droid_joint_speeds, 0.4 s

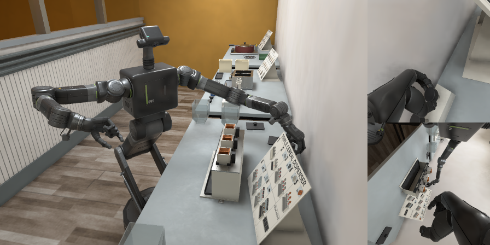R joints 46 99 -42 99 159 -59 -146, 439 -399 342, 81 28 -51, -32 95 2, 29, tips 15 17 124, 15 78 126, 6 44 74, -10 40 65, -22 39 59. L joints 64 40 -47 52 50 -57 14, 671 431 107, 0 0 -100, -99 -17 0, 28, tips 15 -24 124, 25 -67 125, 6 -67 125, -9 -40 58, -21 -40 53. Torso joints 259. Base. Camera 1384 -723 831, -76 52 -40, 58 81 -4

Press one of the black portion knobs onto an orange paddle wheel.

[0.00, 0.00, 0.00, 0.00, 0.00, 0.00, 0.00, 0.70, 0.000, 0.000, 0.000, 0.000, 0.000, 0.000, 0.000, 0.000, 0.000, 0.000, 0.000, 0.000, 0.000, 0.000, 0.000, 0.16, 0.06, 0.04, 0.15, 0.01, -0.27, 0.02, 0.86, 0.000, 0.000, 0.000, 0.000, 0.000, 0.000, 0.000, 0.000, 0.000, -0.002, -0.004, -0.003, 0.000, 0.000, 0.000, 0.000, 0.000, 0.000, 0.000]
